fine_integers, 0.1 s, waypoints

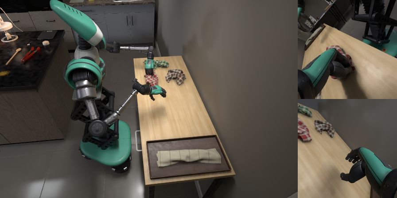R 463 -171 1000, 23 11 -97, 88 41 26, 50, tips 15 14 124, 21 79 125, 4 79 125, -13 80 122, -28 82 109. L 438 263 876, 0 -1 -100, 31 95 -1, 0, tips 16 -38 124, 21 -52 126, 4 -50 126, -13 -47 122, -28 -49 109. Base. Camera 301 -1056 1863, 8 71 -70, 99 -11 0
46271,-17098,99981,16034,25198,3337,4970,1529,1421,12411,2079,7886,12541,409,7896,12519,-1251,8019,12152,-2751,8201,10921,43782,26310,87638,-4921,-31010,100,0,1573,-3807,12439,2082,-5178,12599,355,-4952,12640,-1278,-4723,12177,-2801,-4937,10942,0,0,0

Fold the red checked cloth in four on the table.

46292,-17064,99984,15977,25248,3311,4983,1541,1387,12414,2075,7907,12543,410,7951,12523,-1251,8076,12149,-2743,8252,10917,43704,26212,89172,-4862,-30976,80,0,1849,-6473,11264,1942,-3515,11862,496,-3917,12109,-1272,-4756,12164,-2791,-4932,10942,-8,-9,11
